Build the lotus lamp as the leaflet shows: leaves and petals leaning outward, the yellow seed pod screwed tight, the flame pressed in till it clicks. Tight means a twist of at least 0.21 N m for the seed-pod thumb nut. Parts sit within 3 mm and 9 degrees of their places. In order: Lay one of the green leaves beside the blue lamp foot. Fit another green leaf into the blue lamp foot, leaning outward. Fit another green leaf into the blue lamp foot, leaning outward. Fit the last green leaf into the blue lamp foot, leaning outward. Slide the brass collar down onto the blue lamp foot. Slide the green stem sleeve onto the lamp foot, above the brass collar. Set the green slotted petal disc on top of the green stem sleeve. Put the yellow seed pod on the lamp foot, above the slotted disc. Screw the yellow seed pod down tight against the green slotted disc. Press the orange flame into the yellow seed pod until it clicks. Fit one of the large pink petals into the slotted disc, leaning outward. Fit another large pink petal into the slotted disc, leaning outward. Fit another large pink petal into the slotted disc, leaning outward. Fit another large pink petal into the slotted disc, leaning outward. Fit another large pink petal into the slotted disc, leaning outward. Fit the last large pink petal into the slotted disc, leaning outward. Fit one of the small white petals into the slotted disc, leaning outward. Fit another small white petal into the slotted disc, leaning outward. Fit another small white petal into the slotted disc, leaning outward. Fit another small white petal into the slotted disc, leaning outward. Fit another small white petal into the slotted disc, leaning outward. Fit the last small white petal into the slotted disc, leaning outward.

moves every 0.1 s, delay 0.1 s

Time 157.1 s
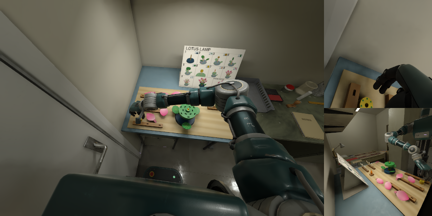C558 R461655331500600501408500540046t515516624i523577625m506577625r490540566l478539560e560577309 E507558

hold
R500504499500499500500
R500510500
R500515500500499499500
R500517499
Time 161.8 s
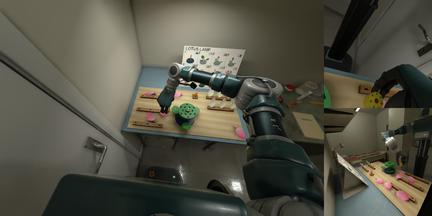C558 R509636333498600501457500410024t516526624i524566625m506564625r489543556l478541551e575570305 E507558

R550478502500454498500e501479503
R547482502500457498500e505482500
R542487501500461498500e509482497
R533495501500469498500e505482499
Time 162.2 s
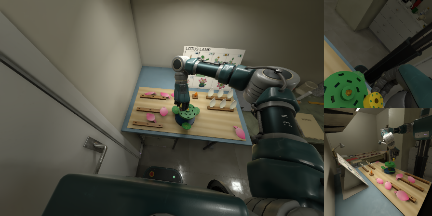C558 R529629334497600500520501402024t516526624i524566625m506564625r489543556l478541551e578561306 E507558

R522504501501479498500e502486500
R511510501501489498500
R504511500500496499500
R500508499
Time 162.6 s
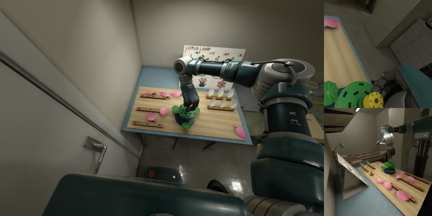C558 R537630335498600500545501411024t516526624i524566625m506564625r489543556l478541551e580555305 E507558

hold
hold
hold
R499501498
R499502497
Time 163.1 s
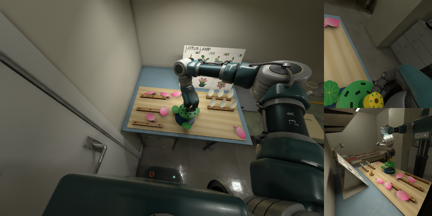C558 R538631335498600500546501411024t516526624i524566625m506564625r489543556l478541551e579556305 E507558

R499503497
R499503498
R499504499
R499504499
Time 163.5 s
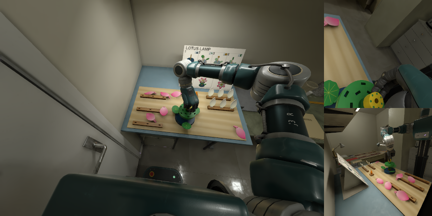C558 R538633334498600500545501411024t516526624i524566625m506564625r489543556l478541551e580557305 E507558

R499504499
R499503499
R499502499
hold
